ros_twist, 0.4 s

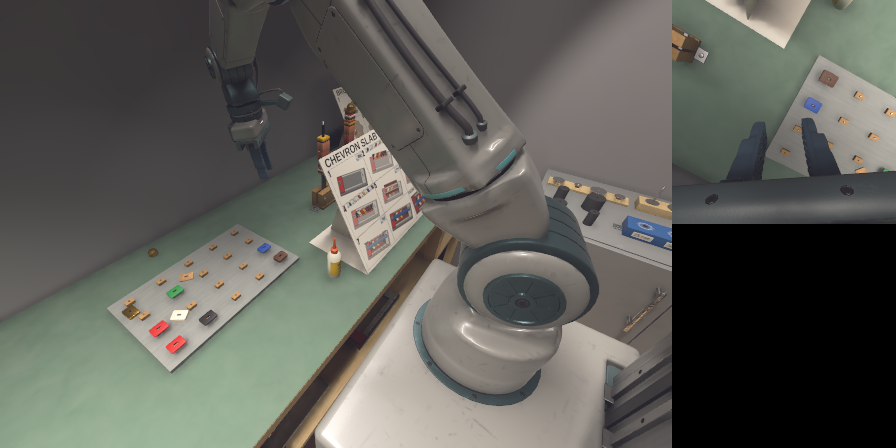R 585 -106 225, -13 -10 -99, -57 82 -1, 31. Base. Camera 82 300 562, 46 -63 -62, -80 -60 1

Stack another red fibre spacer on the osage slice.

twist: {linear: {x: -0.014, y: 0.214, z: -0.082}, angular: {x: -0.12, y: 0.13, z: 0.66}}
gripper: {position: 0.031}
cmd_vel: {linear: {x: 0.000, y: 0.000}, angular: {z: 0.000}}
